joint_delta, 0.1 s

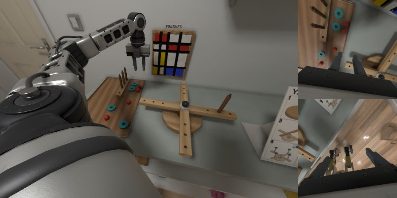R joints 115 50 -92 117 -68 97 -112, 362 -178 269, 0 0 -100, 0 -100 0, 110. L joints 85 78 -69 84 85 -105 -133, 413 511 219, 3 3 -100, 67 -74 0, 34. Torso joints 393. Base. Head 49 41. Camera 95 64 474, 49 57 -66, 76 -65 0

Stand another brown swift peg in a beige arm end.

L486528505429491509451500 B500500500
